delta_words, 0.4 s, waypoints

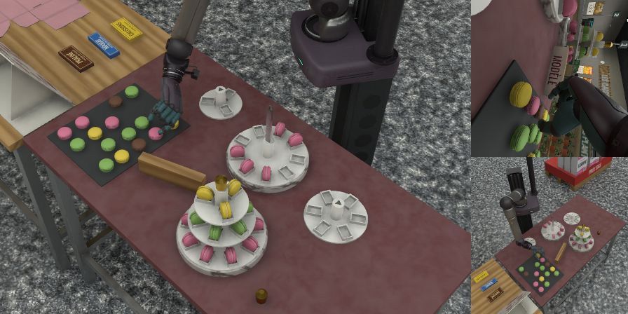R -225 1385 1334, -65 64 -41, 54 0 -84, 31, tips 15 15 124, 15 79 126, 6 43 74, -10 40 66, -21 39 60. Base. Camera 1439, 0 75 66, 100 -1 0

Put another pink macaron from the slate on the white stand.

R down 32 close 1t500500500i500500500m500500500r500500500l501500499 B500500500
